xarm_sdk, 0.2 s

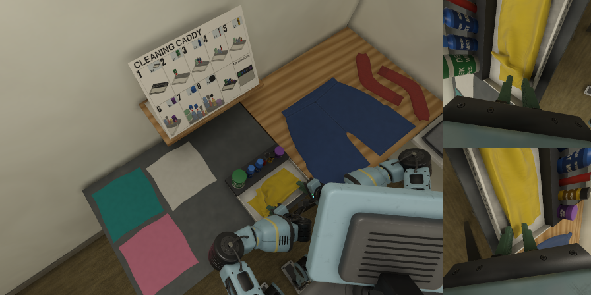R 406 -252 43, 61 1 -79, 79 0 61, 20. L 404 -67 52, 59 1 -81, -81 0 -59, 20. Base. Camera 369 233 1210, 32 -24 -92, -60 -80 0
right.set_servo_cartesian([406.1, -252.1, 42.7, 142.5, -0.5, 90.4])
right.set_gripper_position(157)
left.set_servo_cartesian([403.8, -67.1, 52.4, -144.2, 0.2, -89.8])
left.set_gripper_position(157)
base.move(0.0, 0.0, 0.0)

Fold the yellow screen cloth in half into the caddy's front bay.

right.set_servo_cartesian([400.2, -251.6, 52.0, 143.4, -0.2, 90.1])
left.set_servo_cartesian([399.8, -67.1, 71.0, -149.9, 0.1, -89.6])
base.move(0.1, 0.1, 0.0)
